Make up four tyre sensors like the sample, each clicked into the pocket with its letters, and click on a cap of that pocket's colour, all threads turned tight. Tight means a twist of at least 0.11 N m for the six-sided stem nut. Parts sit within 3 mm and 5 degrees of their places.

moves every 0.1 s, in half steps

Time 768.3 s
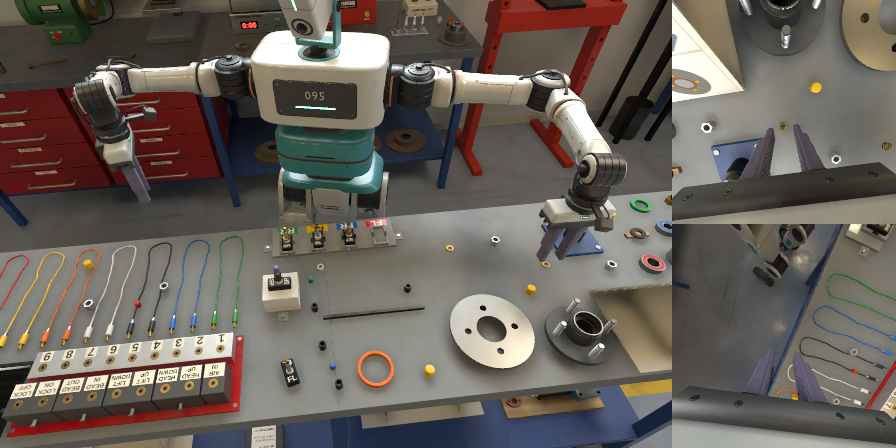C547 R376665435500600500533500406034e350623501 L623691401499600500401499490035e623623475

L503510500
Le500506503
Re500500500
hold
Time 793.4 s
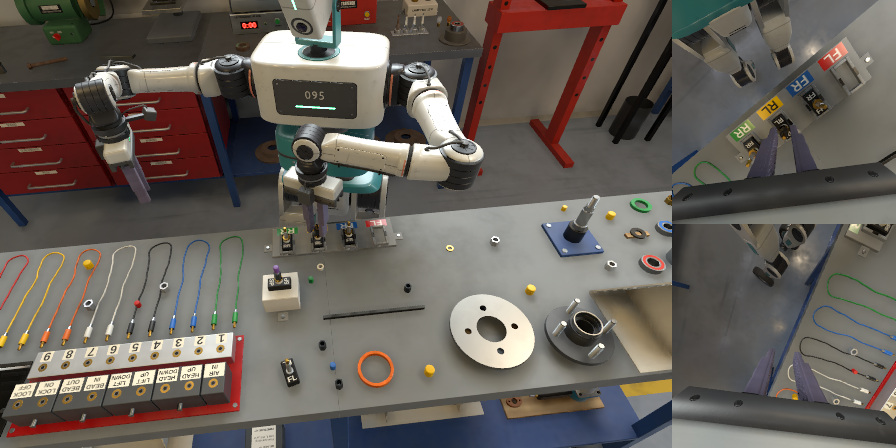C547 R375665435500600500533500406034e350623501 L482686421500600500591500458023e557625409

L500500500500394500500
L500500500500394500500
L500500500500394500500
L500500500500394500500
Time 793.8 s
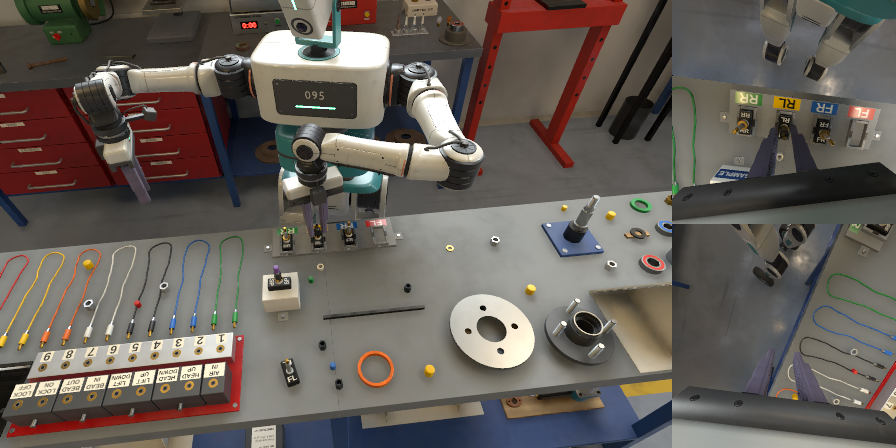C547 R375665435500600500533500406034e350623501 L483686420500600500589500546023e557625409

L500500500500396500500
L500500500500396500500
L500500500500394500500e501492498
L500500500500394500500
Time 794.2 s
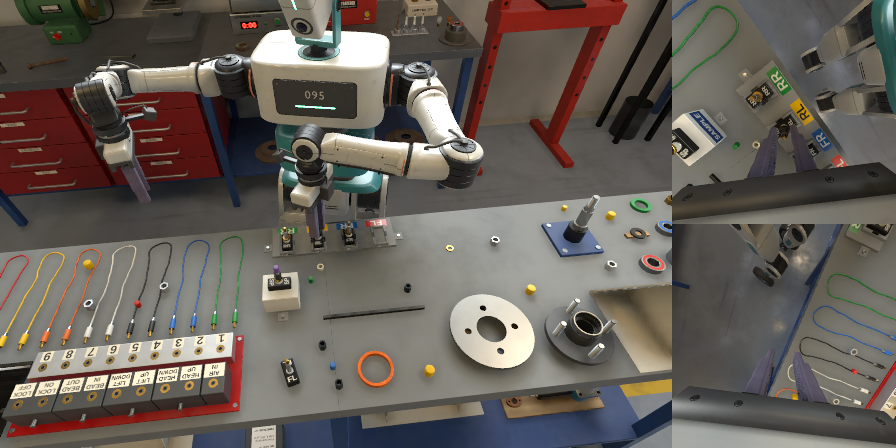C547 R376665435500600500533500406034e350623501 L483686420500600500529500596023e556624409

L500500500500394500500
L500500500500394500500
L500500500500394500500
L500500500500394500500
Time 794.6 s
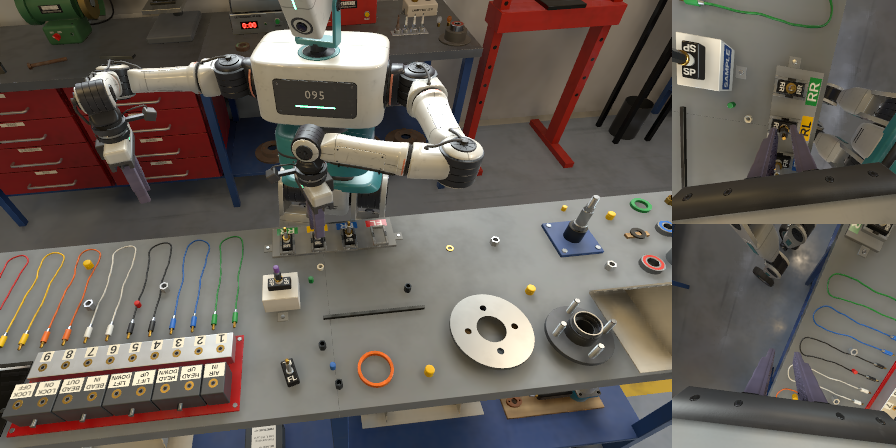C547 R375665435500600500533500406034e350623501 L483686421500600500451500587023e556623409

L500500500500394500500
L500500500500394500500
L500500500500394500500
L500500500500394500500e500492500
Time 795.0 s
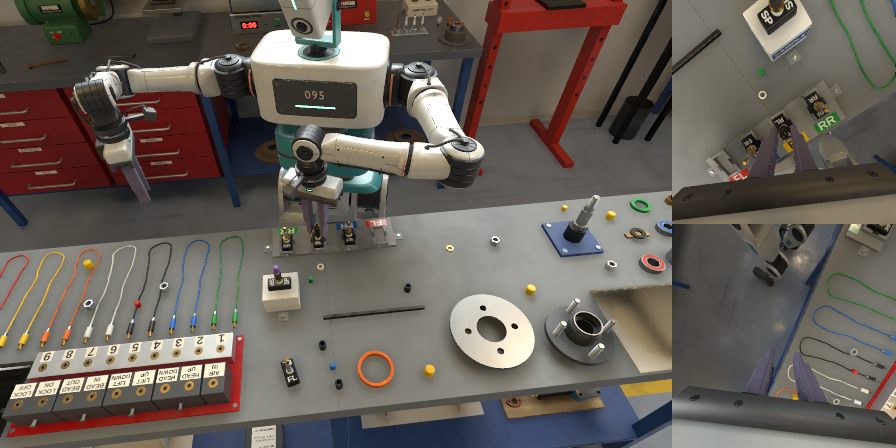C547 R375665435500600500533500406034e350623501 L482686420500600501403500525023e557623409

Re500502497 L500500500498394499500
L500500500498394499500
L500500500500396500500
L500498500500418500500e500492500
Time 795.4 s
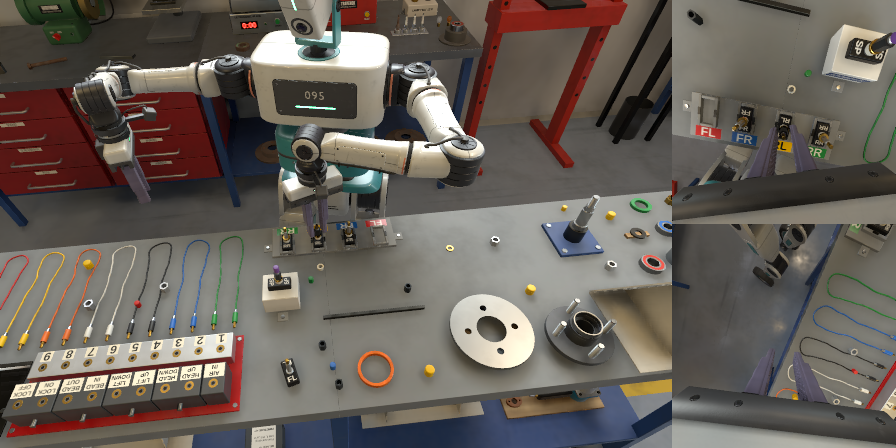C547 R375665435500600500533500406034e350623501 L482686420500600500414500450023e557623409

L502500501500460500500
hold
hold
L500500500500502500477
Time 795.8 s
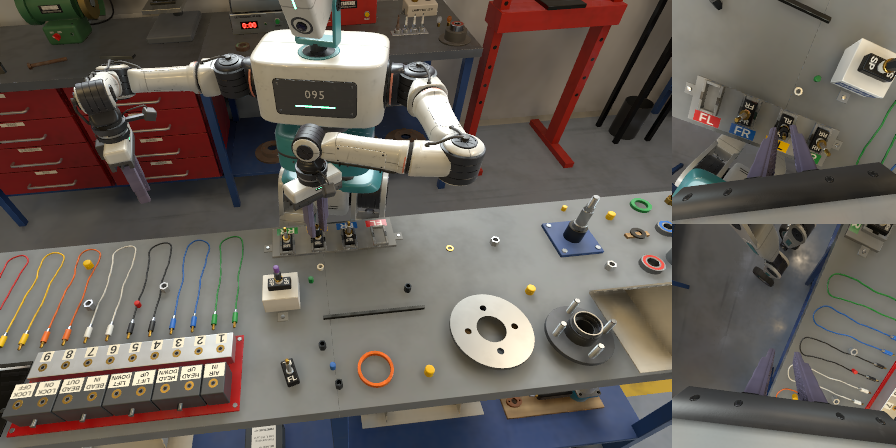C547 R375665435500600500533500406034e350623501 L483686420500600500419500441023e557622409

hold
hold
hold
hold
hold
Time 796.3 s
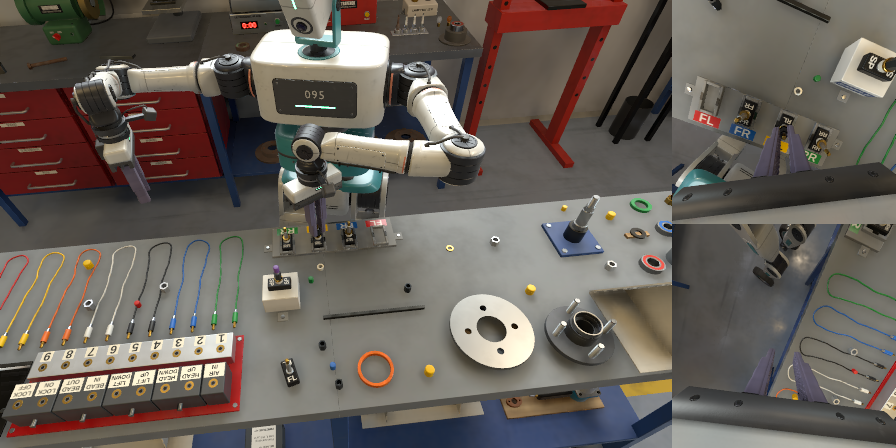C547 R375665435500600500533500406034e350623501 L483686420500600500419500442013e557622409

L500500500500524500500
L500500500500566500500
L500500500500596500500
L500500500500604500500
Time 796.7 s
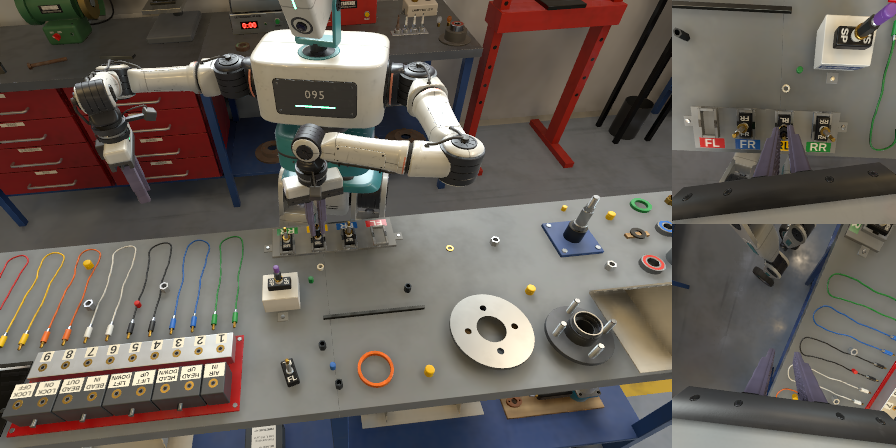C547 R375665435500600500533500406034e350623501 L483686420500600500404500471013e557622409

L500500500500606500500
L500500500500606500500
L500500500500606500500
L500500500500606500500
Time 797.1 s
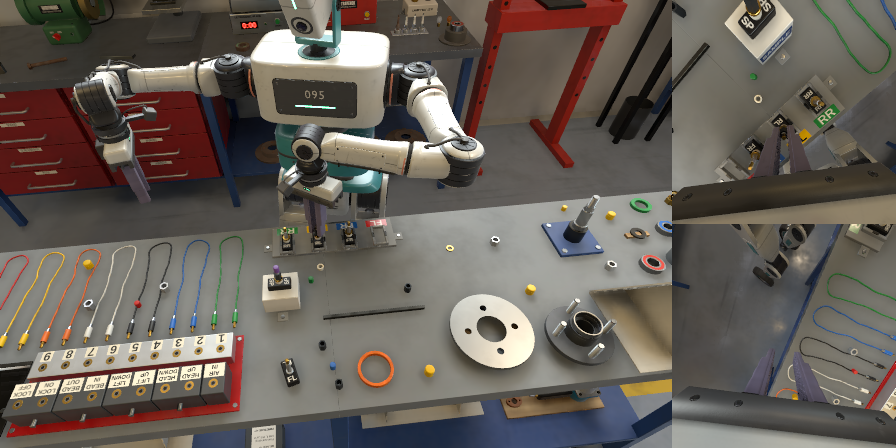C547 R375665435500600500533500406034e350623501 L483686420500600500418500557013e557623409

L500500500500606500500
L500500500500606500500
L500500500500606500500
L500500500500606500500
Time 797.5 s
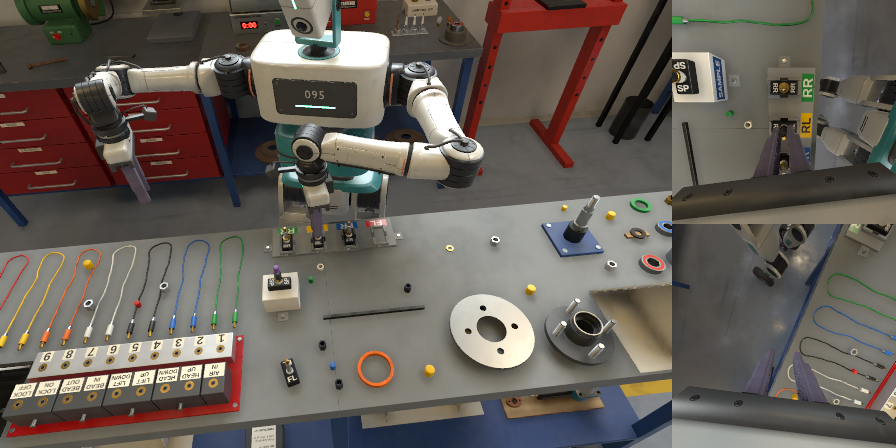C547 R375665435500600500533500406034e350623501 L482686421500600500485500599013e557624409

L500500500500606500500
L500500500500606500500
L500500500500606500500
L500500500500606500500
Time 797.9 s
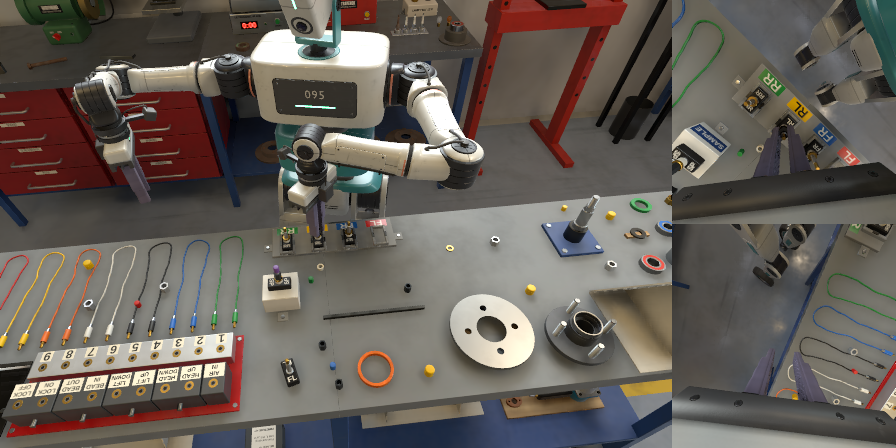C547 R375665435500600500533500406034e350623501 L483686421500600500561500579013e557624409

L500500500500606500500
L500500500500606500500
L500500500500606500500
L500500500500606500500
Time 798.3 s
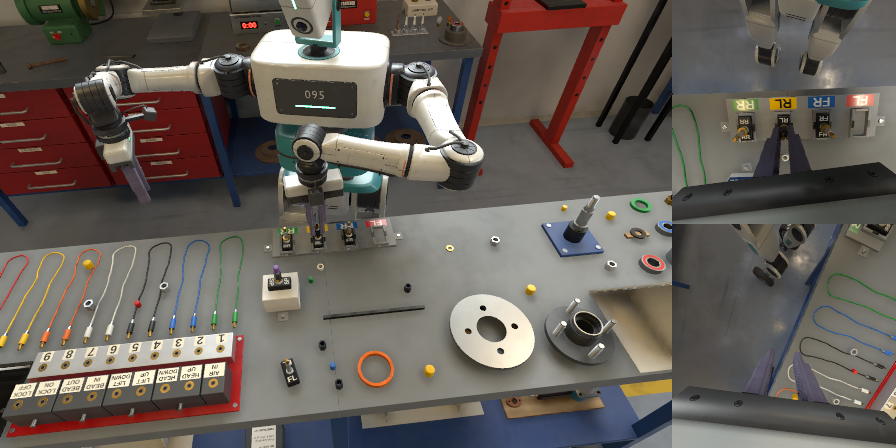C547 R375665435500600500533500406034e350623501 L483686421500600500599500511013e557625409

L500500500500606500500
L500500500500606500500
L500500500500606500500
L500500500500606500500
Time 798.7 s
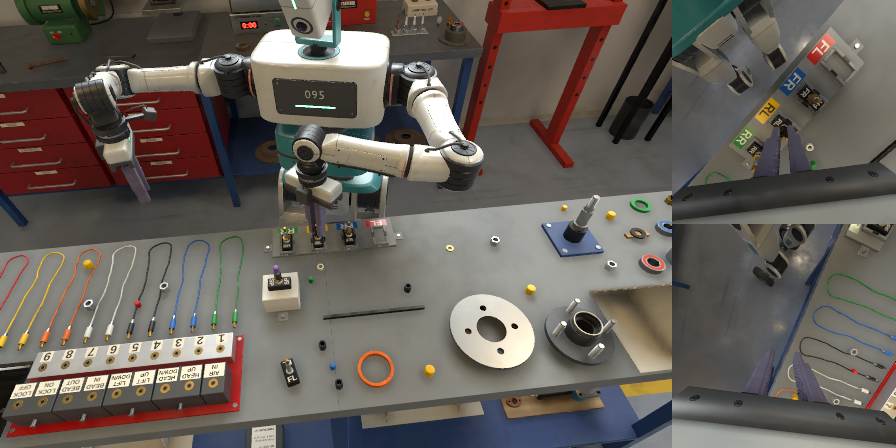C547 R375665435500600500533500406034e350623501 L483686421500600500577500436013e557625409

L500500500500606500500
L500500500500606500500
L500500500500582500500
L500500500500540500500
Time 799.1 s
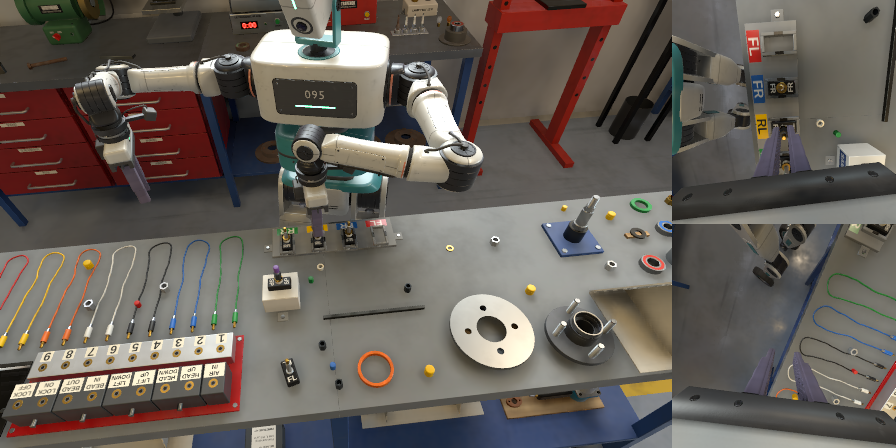C547 R375665435500600500533500406034e350623501 L483686421500600500514500401013e557626409

hold
hold
L500500500500500500510
hold
hold
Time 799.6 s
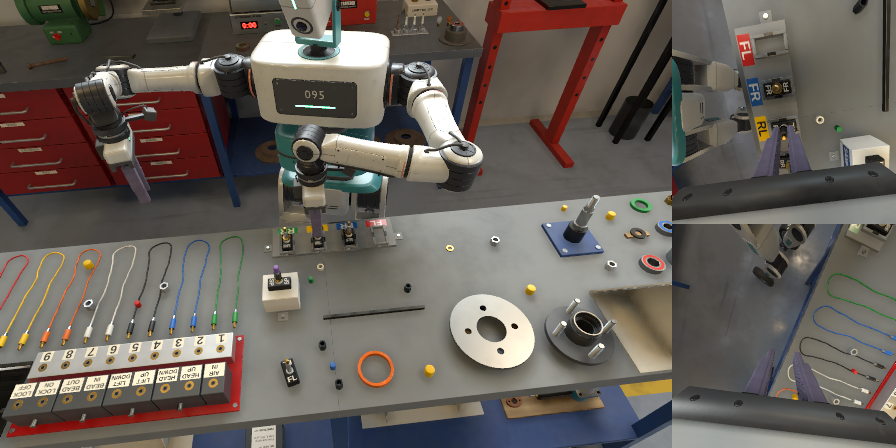C547 R375665435500600500533500406034e350623501 L483686421500600500509500400017e557626409

hold
L500500500500492500500
L500500500500454500500
L500500500500416500500e503494500
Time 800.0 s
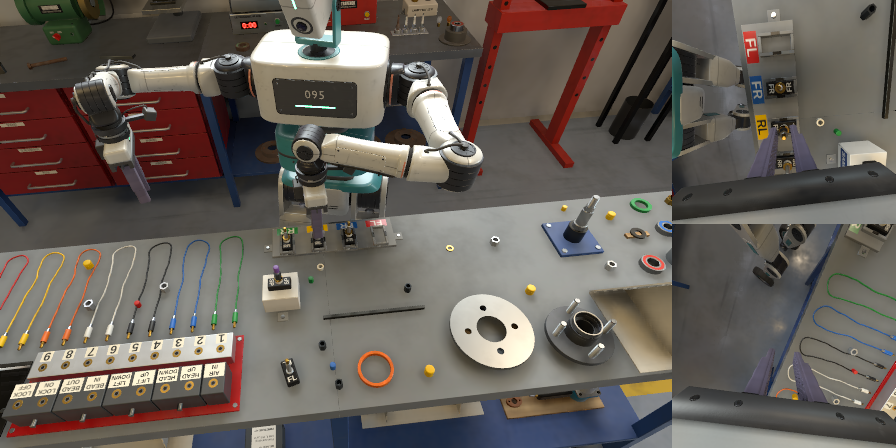C547 R375665435500600500533500406034e350623501 L483686421500600500524500403023e557626409

L500500500500398500500
L500500500500394500500
L500502500500394500500
L500502500500394500500
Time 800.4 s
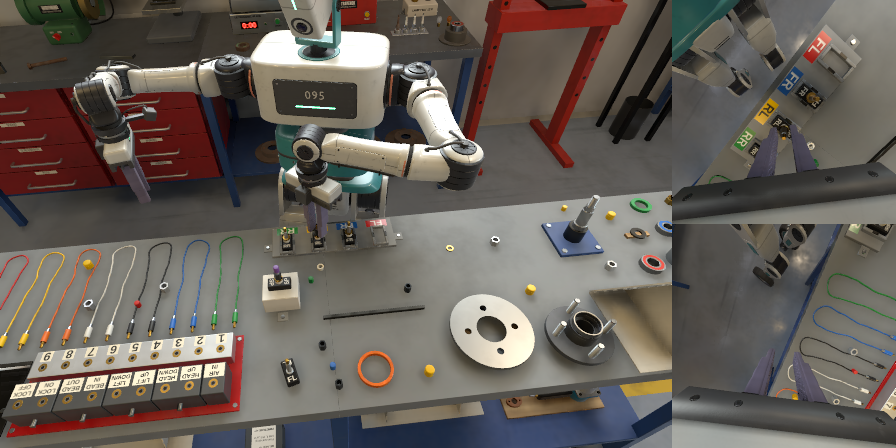C547 R375665435500600500533500406034e350623501 L483686420500600500586500448023e557625409

L500500500500394500500
L500500500500394500500
L500500500500394500500
L500500500500394500500
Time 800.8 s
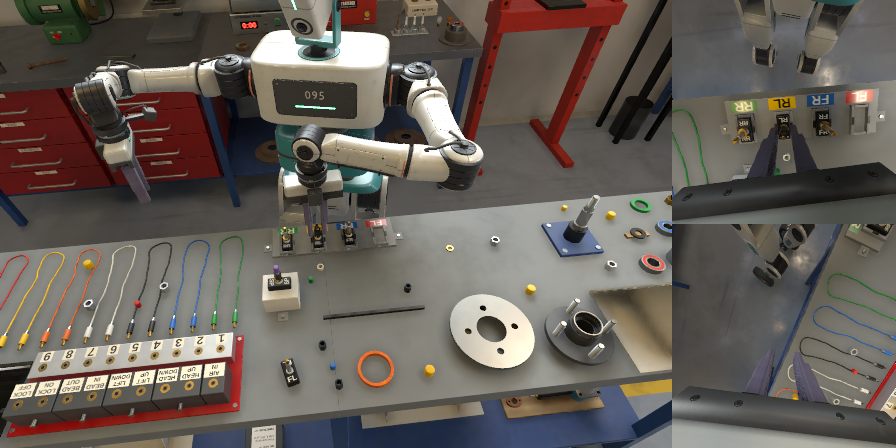C547 R375665435500600500533500406034e350623501 L483686420500600500597500526023e557625409

L500500500500394500500e501492498
L500500500500394500500
L500500500500394500500
L500498500500394500500
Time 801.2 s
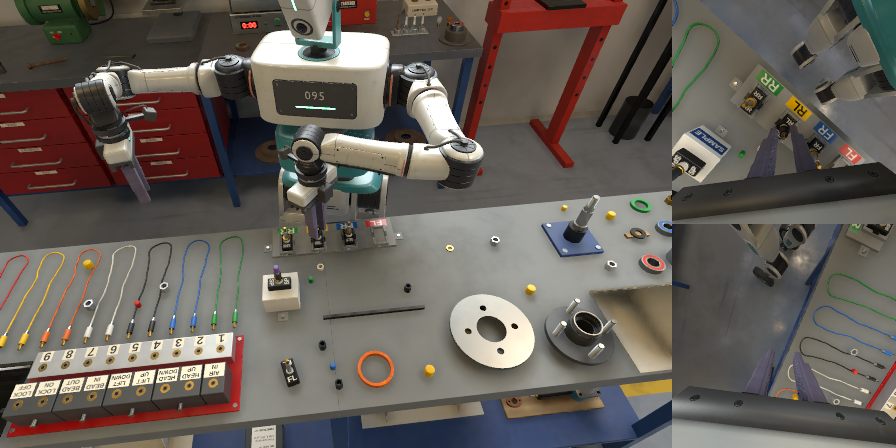C547 R375665435500600500533500406034e350624501 L483686420500600500548500588023e556624409

L498500499500394500500
L498500499499394502500
L500500500499396502500
L500500500500396500500
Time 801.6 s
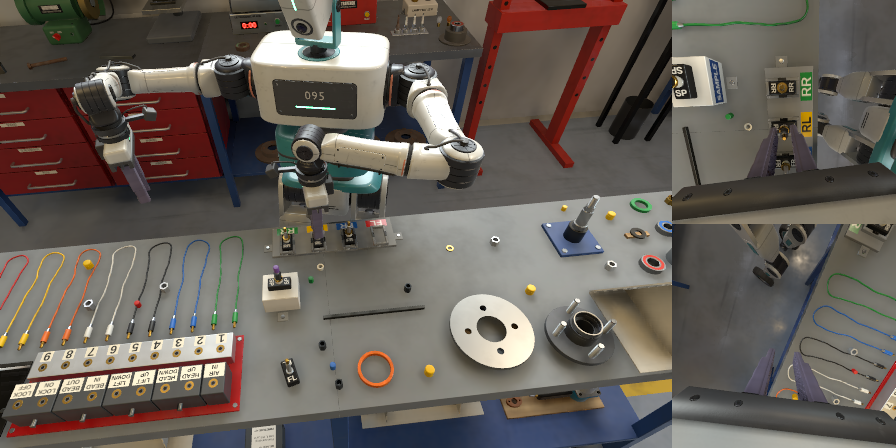C547 R375665435500600500533500406034e350623501 L483686420500600500470500595023e557624409

L500500500500394500500
L500500500500394500500
L500500500500394500500
L500500500500394500500e500492500
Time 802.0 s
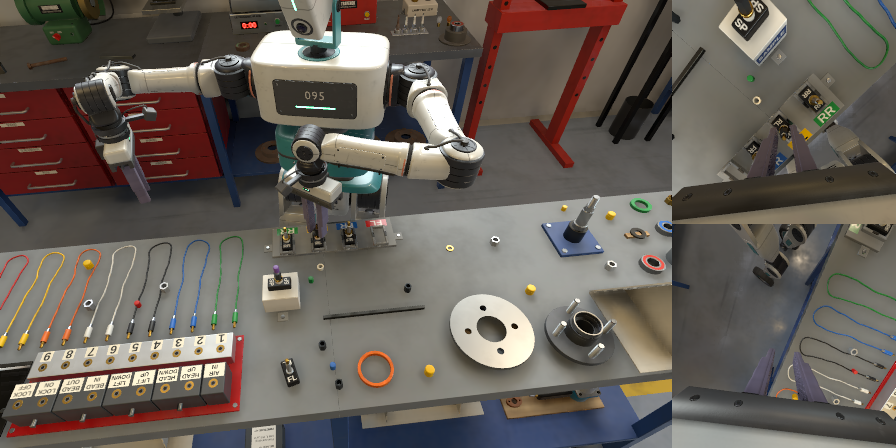C547 R375665435500600500533500406034e350623501 L483686420500600500411500545023e557624409

L500500500500394500500
L502500501500394500500
L502500501500394500500
L500500500500402500500
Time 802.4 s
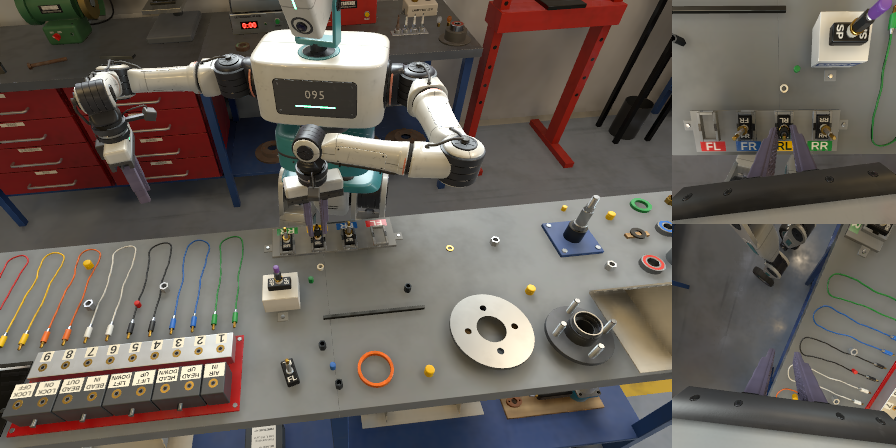C547 R375665435500600500533500406034e350623501 L483686420500600500406500466023e557623409

L500500500500440500500
L500500500500478500500
hold
L500500500500500500477
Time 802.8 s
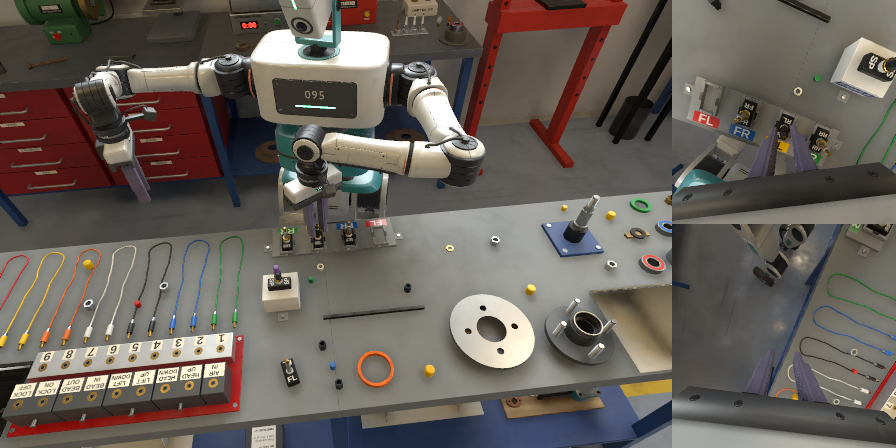C547 R375665435500600500533500406034e350623501 L483686420500600500419500442023e557623409

hold
hold
hold
hold
hold
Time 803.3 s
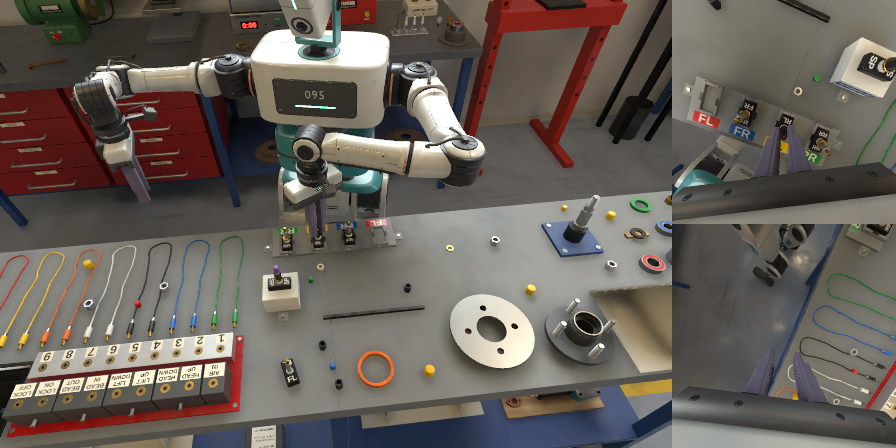C547 R375665435500600500533500406034e350623501 L483686420500600500419500442013e557623409

L500500500500508500500
L500500500500546500500
L500500500500584500500
L500500500500602500500
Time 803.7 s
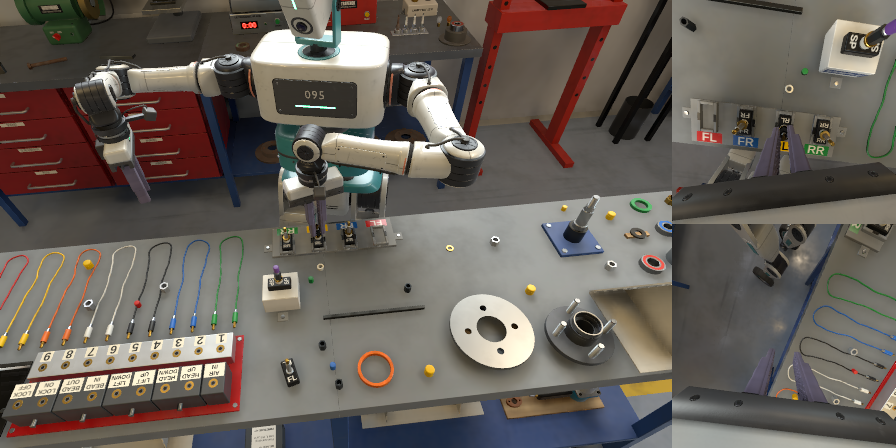C547 R375665435500600500533500406034e350623501 L483686420500600500407500463013e557623409

L500500500500606500500
L500500500500606500500
L500500500500606500500
L500500500500606500500
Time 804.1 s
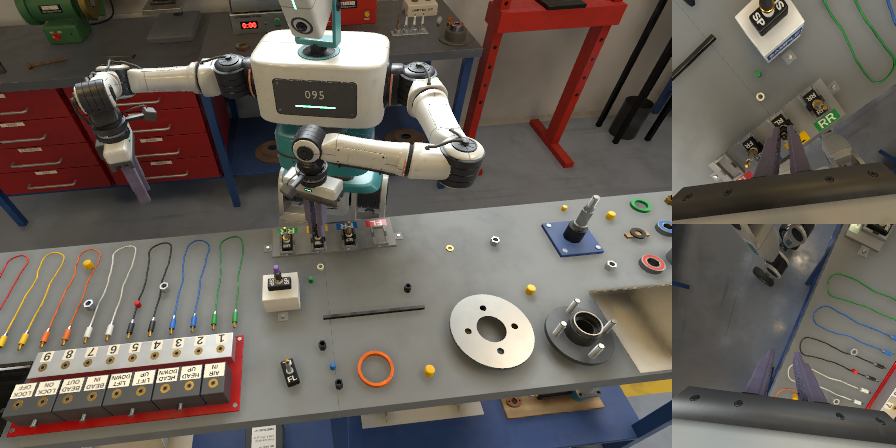C547 R375665435500600500533500406034e350623501 L483686420500600500409500541013e557624409

L500500500500606500500
L500500500500606500500
L500500500500606500500
L500500500500606500500
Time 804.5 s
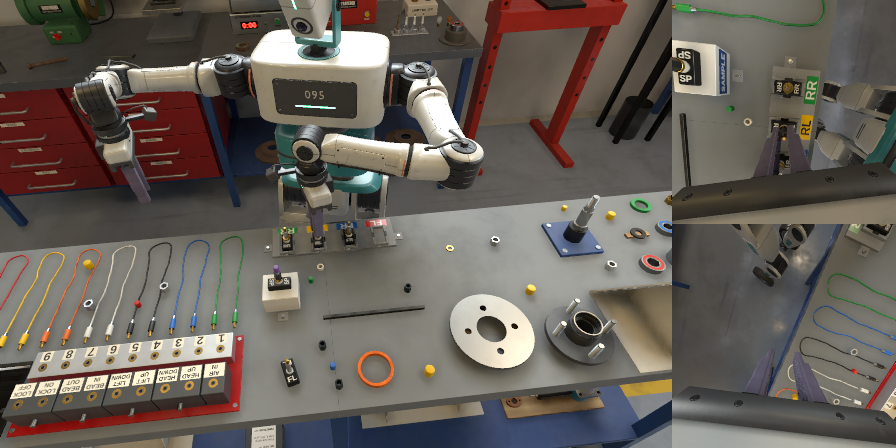C547 R375665435500600500533500406034e350623501 L482686420500600500476500597013e557624409

L500500500500606500500
L500500500500604500500
L500500500500604500500
L501500498500606500500
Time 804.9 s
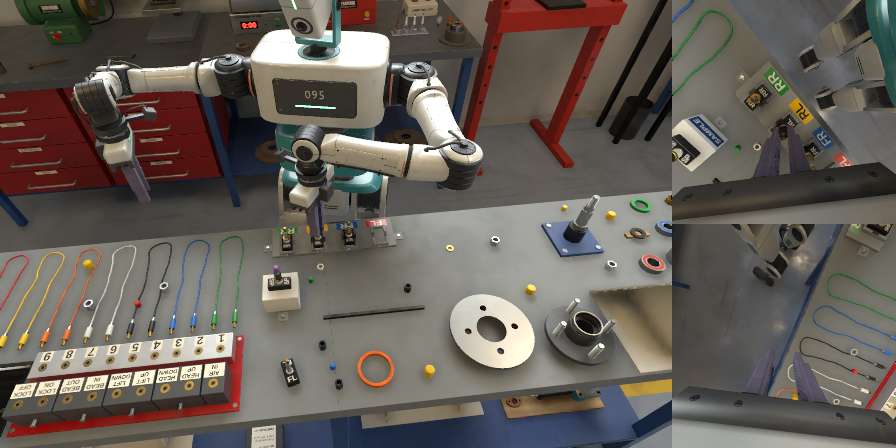C547 R375665435500600500533500406034e350623501 L482686421500600500544500590013e556625409

L501500498500606500500e504494498
L501500498500606500500
L501500498500606500500
L500500500500606500500
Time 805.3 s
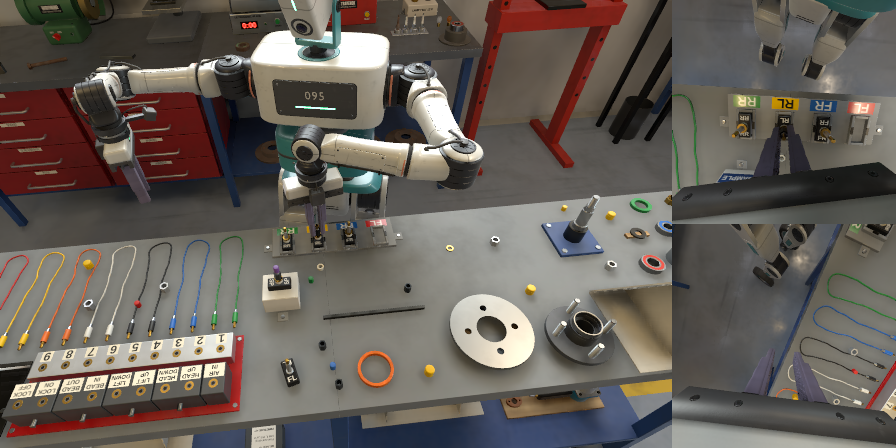C547 R375665435500600500533500406034e350624501 L483686421500600500598500521013e557624409

L500500500500606500500
L500500500500606500500
L498500499500606500500
L498500499500606500500
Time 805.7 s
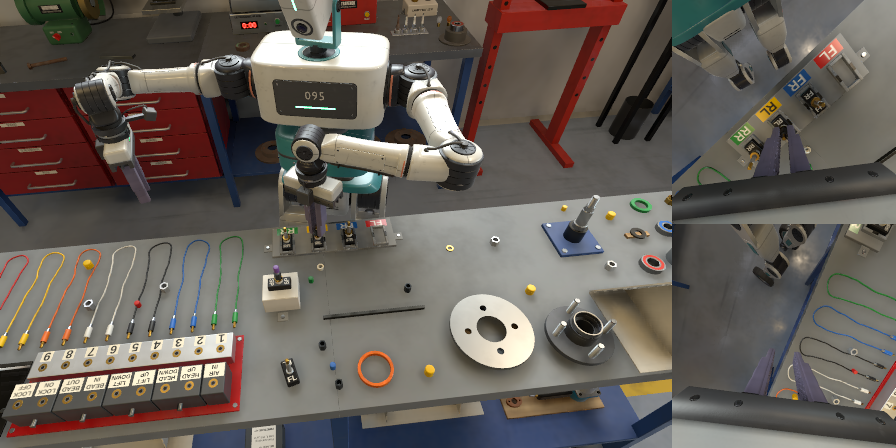C547 R376665435500600500533500406034e350624501 L483686421500600500583500444013e556625409

L498500499500606500500
L498500499500606500500
L500500500502598501500
L500500500502560501500
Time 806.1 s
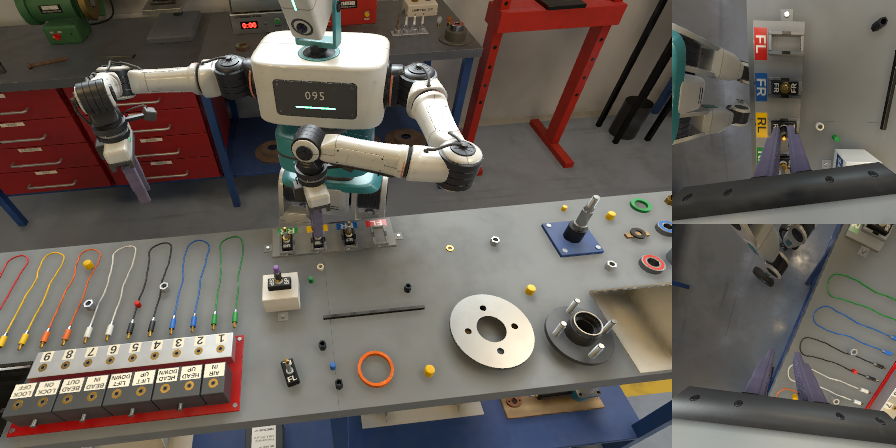C547 R376665435500600500533500406034e350624501 L483686421500600500519500402013e556626409

L500500500500520500500
hold
hold
L498500499500500500510
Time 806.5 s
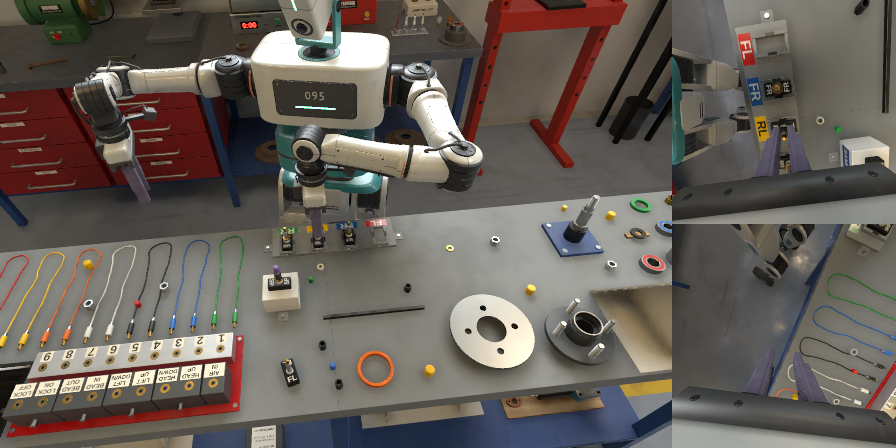C547 R376665435500600500533500406034e350624501 L483686421500600500510500401013e556626409

hold
hold
hold
L502500501500476500500
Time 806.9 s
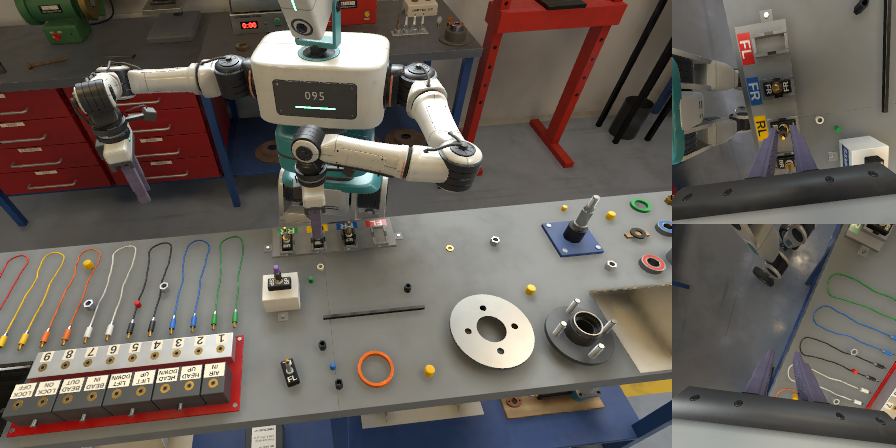C547 R375665435500600500533500406034e350624501 L482686420500600500512500401023e556626409

L502500501500434500500
L500500500500404500500
L500500500500396500500e500492500
L500502500500394500500
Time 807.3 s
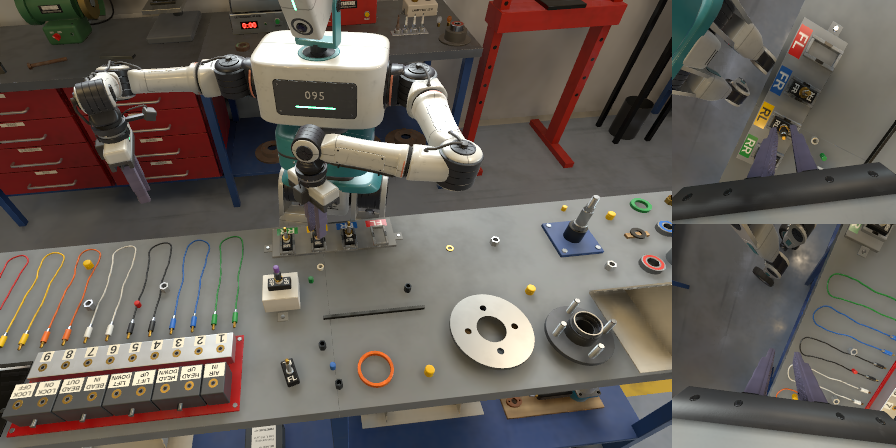C547 R375665435500600500533500406034e350623501 L483686420500600500574500433023e556625409

L500500500500394500500
L500500500500394500500
L500500500500394500500
L500500500500394500500
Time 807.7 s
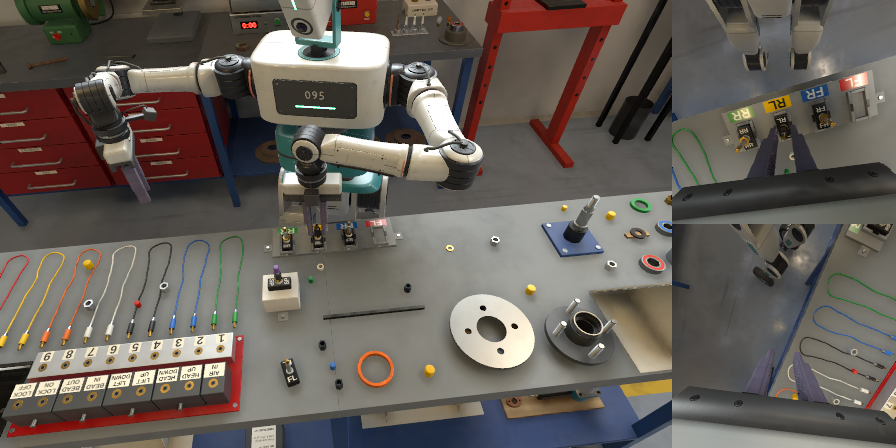C547 R375665435500600500533500406034e350623501 L483686420500600500600500507023e556625409

L500500500500394500500
L500500500500394500500
L500500500499394502500
L500500500499394502500
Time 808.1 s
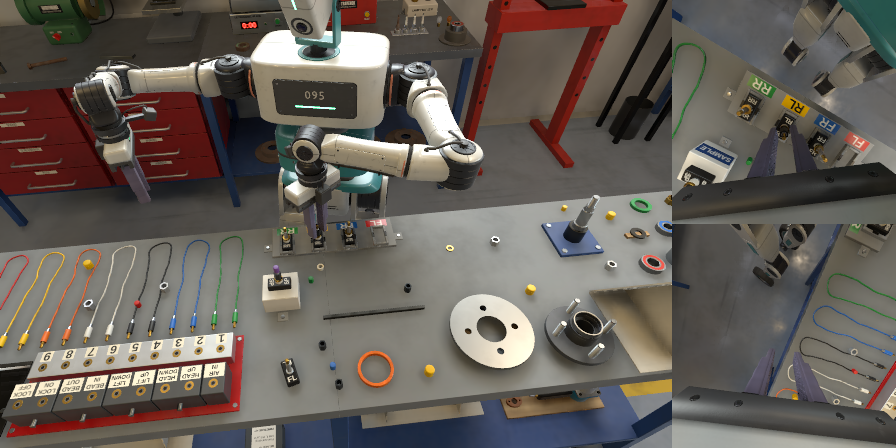C547 R375665435500600500533500406034e350623501 L483686420500600500564500577023e556625409

L499500502500394500500e501494498
L499500502500394500500
L500500500500396500500
L500500500500396500500
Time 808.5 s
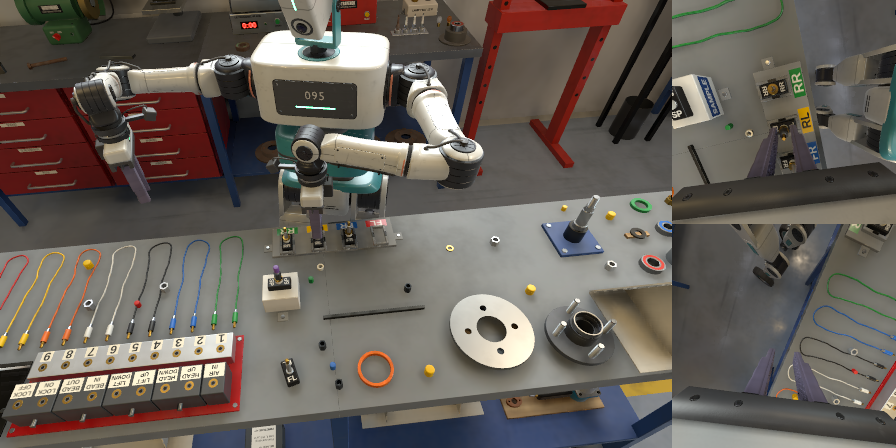C547 R375665435500600500533500406034e350623501 L483686421500600500499500600023e556624409

L500500500500394500500
L500500500500394500500
L500500500500394500500
L500500500500394500500
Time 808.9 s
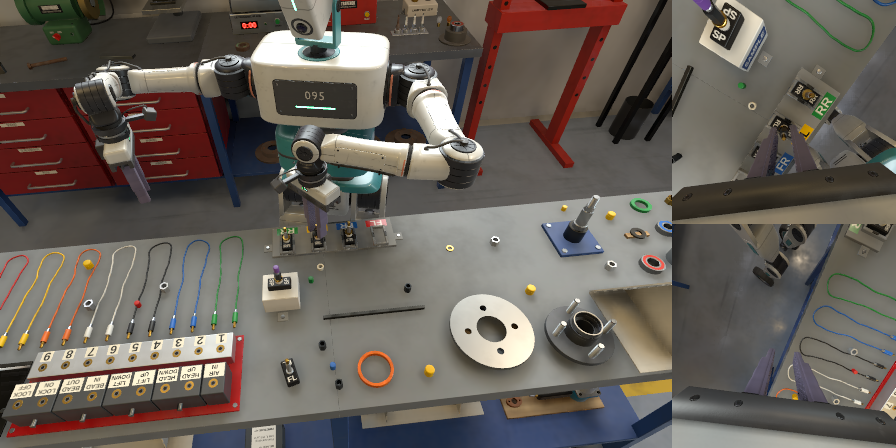C547 R375665435500600500533500406034e350623501 L483686421500600500427500569023e556624409

L500500500500394500500
L500500500500394500500
L500500500498394499500e503490500
L500500500498394499500
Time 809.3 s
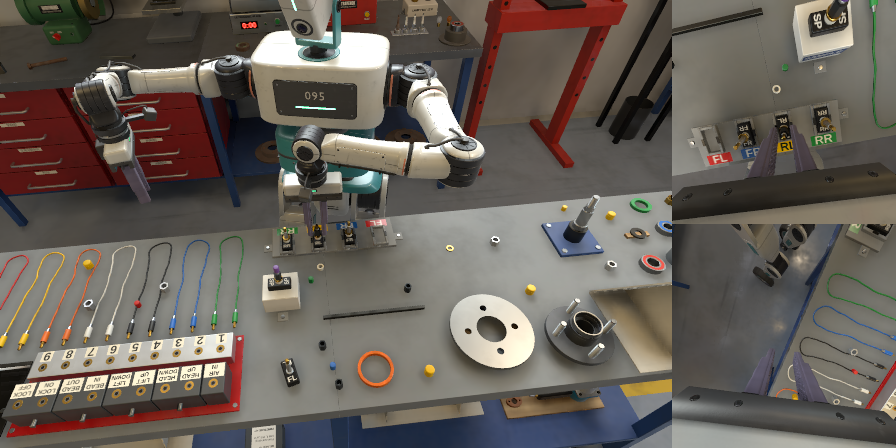C547 R376666435500600500533500406034e350624501 L483686420500600500401500485023e557623409

L500500500500394500500
L500500500500418500500
L500500500500462500500
hold
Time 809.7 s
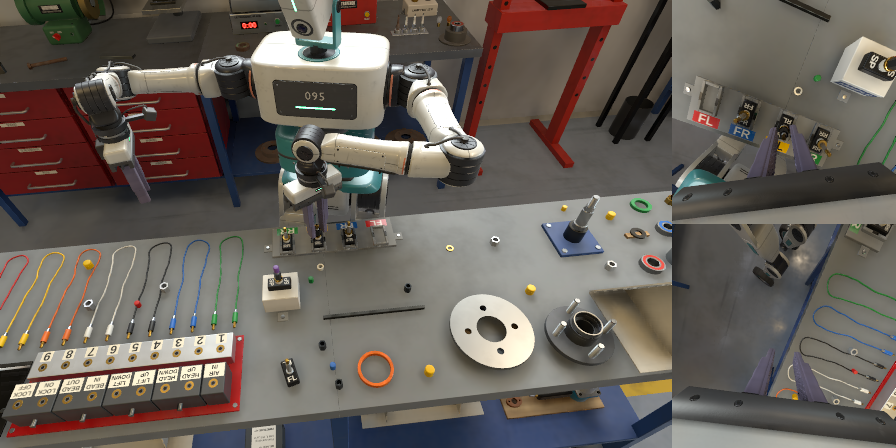C547 R375665435500600500533500406034e350624501 L483686421500600500419500442023e557622409

hold
L500500500500500500477
hold
hold
hold
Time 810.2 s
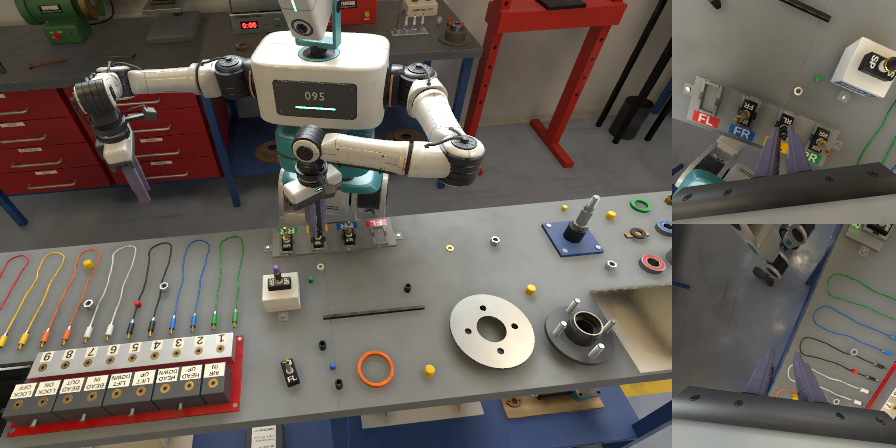C547 R376665435500600500533500406034e350624501 L483686421500600500419500442013e557622409

hold
hold
L500500500500524500500
L500500500500568500500
L500500500500596500500
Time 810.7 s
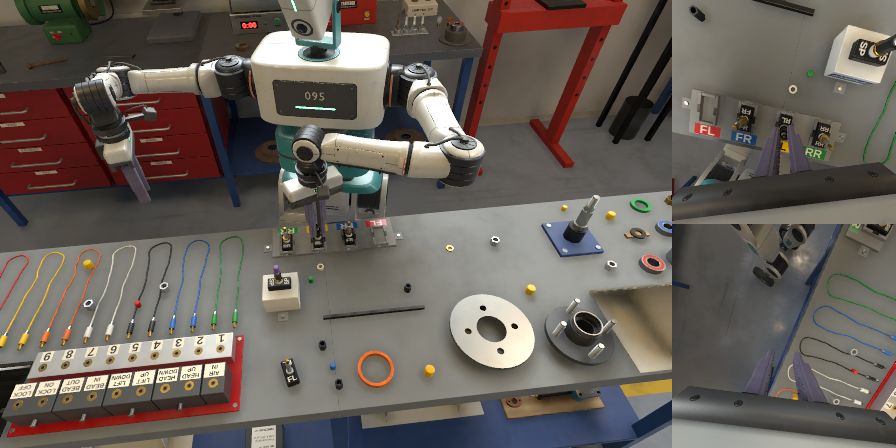C547 R375665435500600500533500406034e350624501 L483686421500600500411500454013e557623409

L500500500500604500500
L500500500500606500500
L500500500500608500500
L500500500500608500500
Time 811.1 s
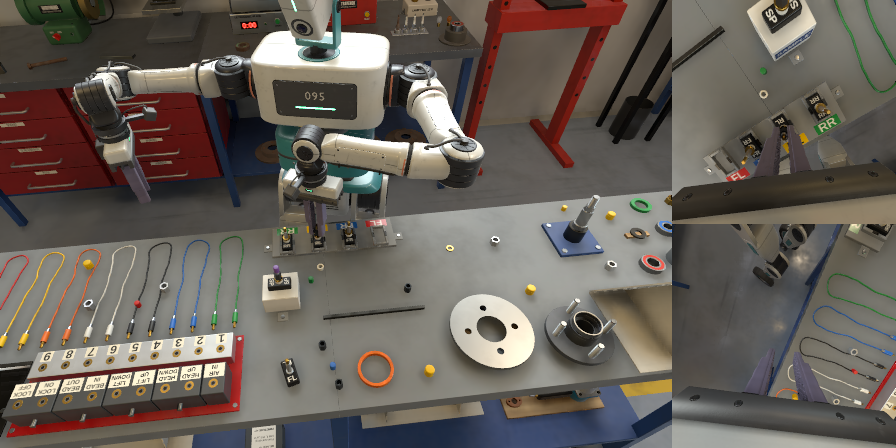C547 R375665435500600500533500406034e350624501 L483686421500600500405500531013e557624409

L500500500500606500500
L500500500500606500500
L500500500500606500500
L500500500500606500500
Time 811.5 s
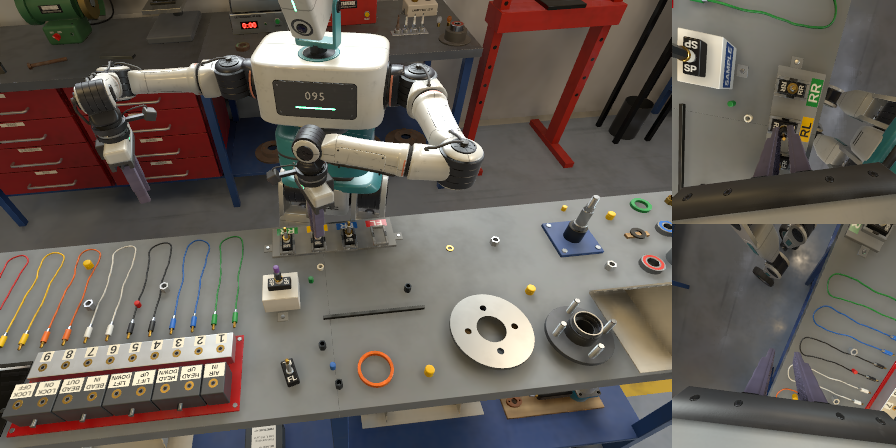C547 R375665435500600500533500406034e350624501 L483686421500600500466500594013e557624409

L500500500500606500500
L500500500500606500500e500494500
L500500500500606500500
L500500500500608500500
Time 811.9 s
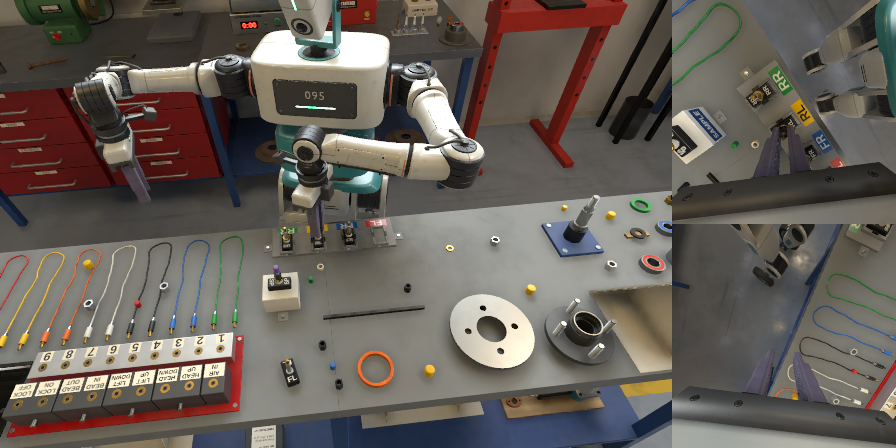C547 R376665435500600500533500406034e350623501 L483686421500600500545500589013e557624409

L500500500500608500500
L500500500500606500500
L500500500500606500500
L500500500500606500500
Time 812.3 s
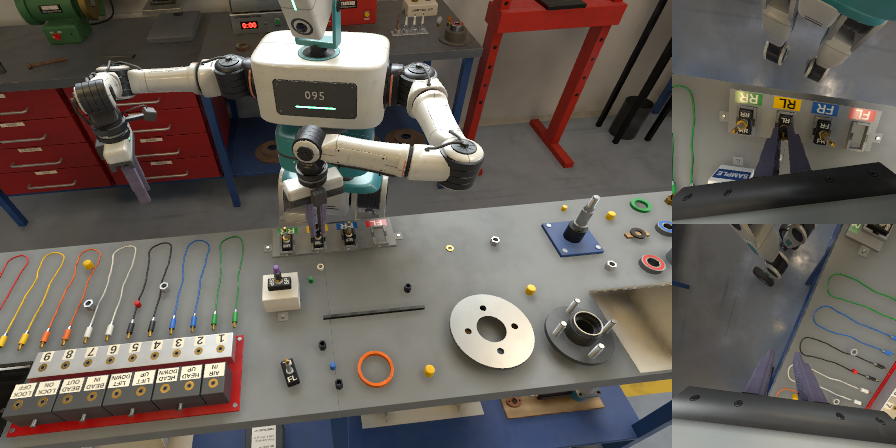C547 R375665435500600500533500406034e350623501 L483686421500600500596500529013e557625409

L500500500500606500500
L500500500500606500500
L500500500500608500500
L500500500500608500500
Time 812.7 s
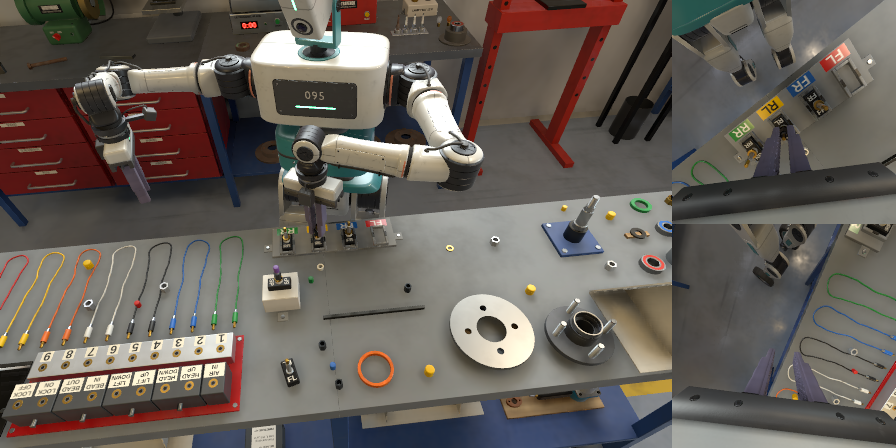C547 R375665435500600500533500406034e350623501 L483686420500600500587500451013e557625409

L500500500500608500500
L500500500500584500500
L500500500500542500500
hold
